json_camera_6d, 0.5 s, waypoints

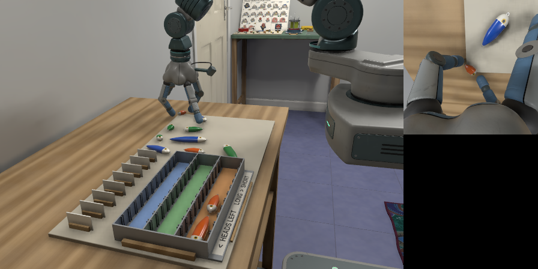R -64 -80 1063, 0 89 46, -89 21 -41, 44, tips 0 -32 158, 124 0 138, 0 31 157, -124 0 139. Base. Camera 370, -4 -92 -39
{"arm": {"position": [-0.064, -0.080, 1.063], "rotation": [0.457, 0.415, -0.787, -0.890, 0.209, -0.406], "gripper": 0.044, "thumb": [0.000, -0.032, 0.158], "index": [0.124, 0.000, 0.138], "middle": [0.000, 0.031, 0.157], "ring": [-0.124, 0.000, 0.139]}, "base": [0.000, 0.000, 0.000]}

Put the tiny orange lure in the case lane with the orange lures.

{"arm": {"position": [-0.063, -0.076, 1.065], "rotation": [0.468, 0.413, -0.781, -0.884, 0.212, -0.417], "gripper": 0.032, "thumb": [0.000, -0.026, 0.158], "index": [0.124, 0.000, 0.139], "middle": [0.000, 0.026, 0.157], "ring": [-0.123, 0.000, 0.139]}, "base": [0.000, 0.000, 0.000]}
